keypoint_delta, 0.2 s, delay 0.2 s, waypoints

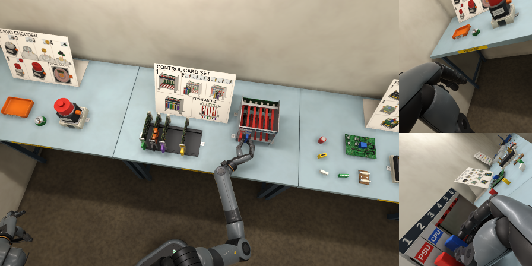R 240 1259 473, 17 -5 98, 98 -5 -17, 10, tips 16 29 123, 24 57 125, 6 56 125, -13 55 120. L -718 1136 54, 0 100 0, 55 0 -83, 96, tips 17 13 122, 29 -106 123, 6 -107 125, -18 -107 121. Base. Camera 1368, 0 93 38, 100 0 0

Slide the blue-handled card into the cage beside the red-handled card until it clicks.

R468504441479498503520495497t500493500i501513500m500513500r499514501 L500499499501500501501500501
